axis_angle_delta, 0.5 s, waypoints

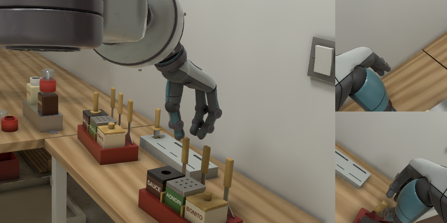R 720 -224 178, 3 1 -100, 99 16 3, 24, tips 22 36 153, 30 80 155, 6 81 154. L 602 500 264, 0 0 -100, -100 0 0, 119, tips 21 14 152, 30 -130 154, 6 -130 154. Base. Camera 221 -1101 516, 43 85 -29, 90 -43 7

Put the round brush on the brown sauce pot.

right position: 0.0 -0.1 7.5; thumb: 0.0 0.0 0.0; index: 0.0 0.0 0.0; middle: 0.0 0.0 0.0
left position: 0.0 0.0 0.0
